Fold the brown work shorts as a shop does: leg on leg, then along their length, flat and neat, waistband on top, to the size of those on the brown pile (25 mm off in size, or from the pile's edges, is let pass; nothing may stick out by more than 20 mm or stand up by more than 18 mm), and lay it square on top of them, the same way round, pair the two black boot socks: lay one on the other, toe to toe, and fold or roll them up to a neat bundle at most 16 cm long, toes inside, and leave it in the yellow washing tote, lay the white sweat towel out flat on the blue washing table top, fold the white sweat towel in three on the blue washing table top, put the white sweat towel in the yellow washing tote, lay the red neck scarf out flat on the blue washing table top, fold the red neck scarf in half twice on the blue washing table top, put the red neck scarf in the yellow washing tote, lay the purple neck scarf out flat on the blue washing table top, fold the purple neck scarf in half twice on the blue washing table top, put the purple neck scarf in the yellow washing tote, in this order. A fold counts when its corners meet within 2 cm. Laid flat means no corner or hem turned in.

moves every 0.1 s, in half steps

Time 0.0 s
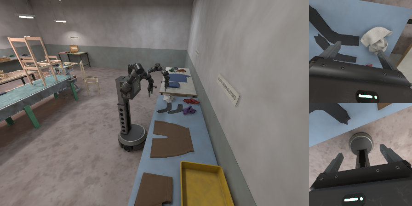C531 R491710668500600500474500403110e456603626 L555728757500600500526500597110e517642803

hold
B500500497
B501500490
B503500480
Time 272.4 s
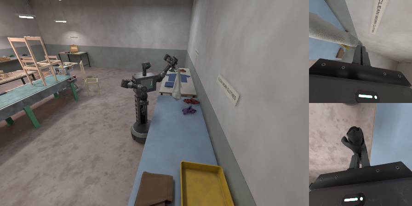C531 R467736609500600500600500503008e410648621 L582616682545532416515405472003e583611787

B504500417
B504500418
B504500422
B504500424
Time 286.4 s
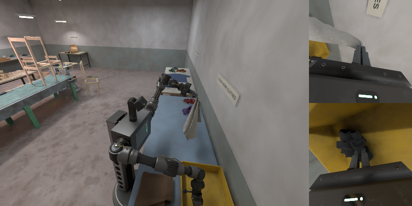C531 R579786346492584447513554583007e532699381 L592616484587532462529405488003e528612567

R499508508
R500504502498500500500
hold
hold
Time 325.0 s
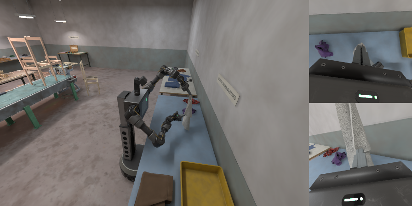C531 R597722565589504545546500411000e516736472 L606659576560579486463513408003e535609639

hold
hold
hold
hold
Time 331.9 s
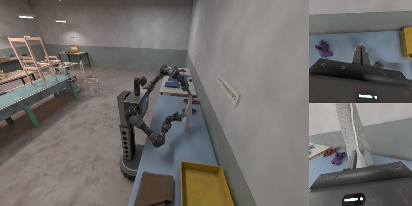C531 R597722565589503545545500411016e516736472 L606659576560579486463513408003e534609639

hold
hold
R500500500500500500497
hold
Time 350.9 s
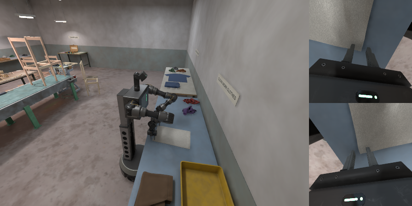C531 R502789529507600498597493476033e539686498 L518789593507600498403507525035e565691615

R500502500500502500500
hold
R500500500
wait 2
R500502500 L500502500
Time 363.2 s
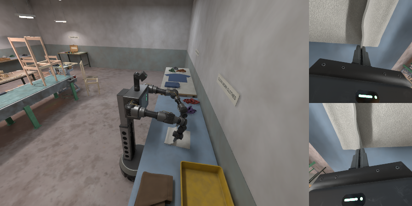C531 R563779513468595508592533477003e538676486 L580779577468594509408467523003e566677610

R515530496501500504500e506544536 L515530496501500504500e484548460
R510526498501500504500e501542530 L510526498500500502500e485538468
R504518499e500530522 L506518499502500502500e488524476
R504510499e500518514 L504510499
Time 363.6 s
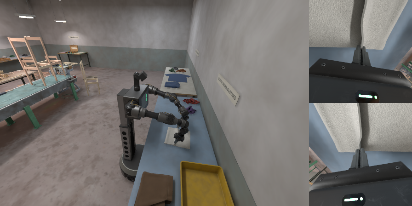C531 R566784512465593509591536477003e538684492 L582784576466594509409465523003e562685603

hold
hold
L498500500
R498500500
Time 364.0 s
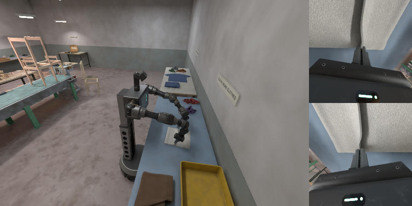C531 R566785512466594508591535477003e538685493 L582785576466594510409465523003e562686602

hold
L500500500
R502504500500500502500 L502504500500500502500
R504508499 L504508499
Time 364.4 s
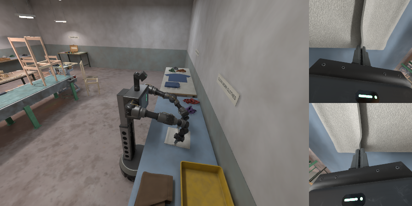C531 R566785512465593509590536477003e538685494 L583785576465593510410464523003e561686601

R506516499 L506516499
R508520497 L510520498
R508518497 L508518497
R506510497 L506510497
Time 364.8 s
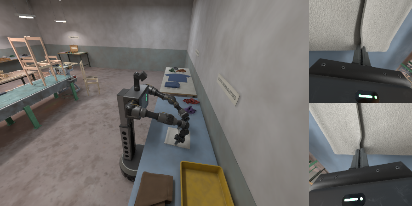C531 R567789511465593509590536477003e538689498 L584789576465593510410464523003e558691597

R502506500
hold
hold
hold
hold
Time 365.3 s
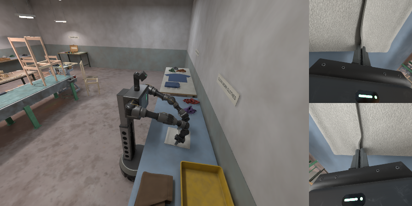C531 R568789511465593509590536477003e538690499 L584789576465593510410464523003e558692596

hold
L500500502
hold
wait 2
R502502500500500498510 L502500500500500500510
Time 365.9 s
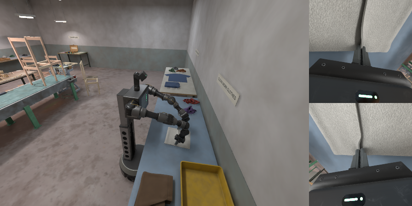C531 R568789511465593509590536477003e538690499 L585789576465593510410464523003e558692596

R506500499500500498520 L506500499500500500520
R512496496 L510496498
R515492496500500498517 L514492496500500498521
R518486497499500494500 L517484495497500492500
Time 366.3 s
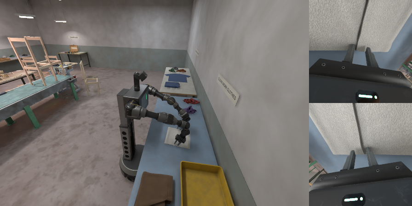C531 R570788511466594509591535477033e538690500 L587788575466594509409465523032e557692595

R519480495496500488500 L519480495496500488500
R523476492496500485500 L524476496496500485500
R525472492495500479500 L525472494497500480500
R525472494495500479500 L525470494497500478500
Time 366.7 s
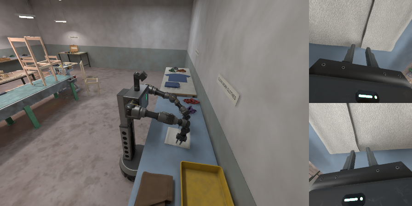C531 R575783509478597505594523476033e538684493 L592783574478597507406477524032e562685601

R522472497495500481500 L521472493495500481500
R516476497496500485500 L517476495494500485500
R512482498498500488500 L512482498496500488500
R508488499499500492500 L508488497499500492500
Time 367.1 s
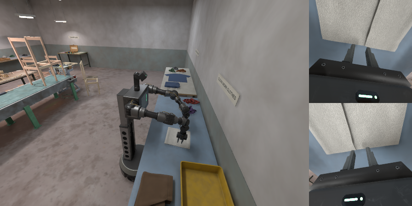C531 R578779509488599502596512475033e538678486 L595779573488599504404488525032e565678609

R504494499499500496500 L504494497499500494500
R502496498 L502496498
hold
hold
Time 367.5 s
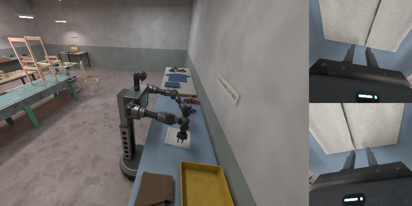C531 R579778509489599502596511475033e537677485 L595778573490599503404490525032e566677611

hold
R500500500
B504500500
B515500500
B530500500
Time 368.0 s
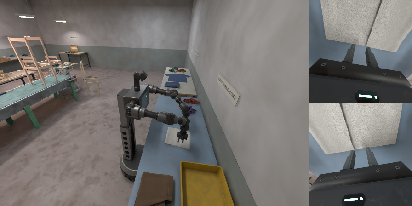C531 R580777508490599502596511475033e540678484 L597777573491600503404490525032e568677610

R508506499500500500500 B542500501
B546500501
B542500500
B531500500
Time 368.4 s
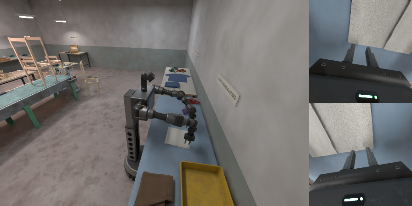C531 R600779504489599502596511475033e558678480 L617779568489599503404489525032e586677606

B517500500
hold
hold
hold
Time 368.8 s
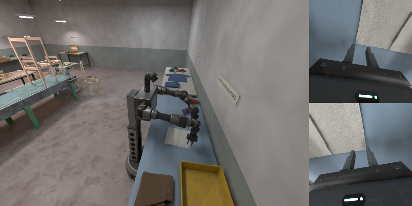C531 R604778503489599502596511476033e562677478 L621778567490599503404489525032e591676607

hold
hold
hold
hold
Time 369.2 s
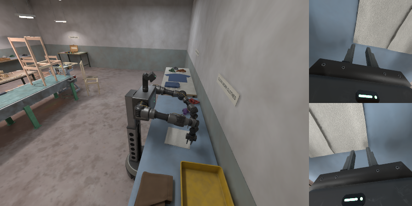C531 R603778503490599502596511475033e562678480 L620778568490599503404489525032e590677605

hold
hold
hold
R502504498 L504504499
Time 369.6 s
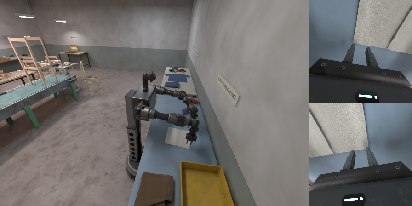C531 R603778503490599502596510475033e562678479 L619778568490599503404490525032e590677605

R505508495 L508508497
R507512493500500498500 L505512495
R505514491 L503514491500500498500
R504522489499500496500 L503522491497500496500
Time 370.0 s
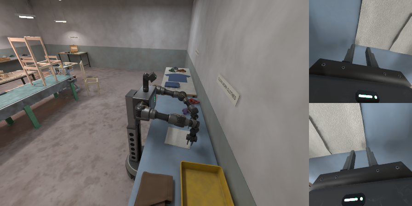C531 R604780502491600502596510476033e562679479 L621780567490599503404490525032e589679603

R506528489499500496500 L507528491497500494500
R507532493499500496500 L507534495
R506534497 L506534497
R500530500500500498500 L502530500500500498500
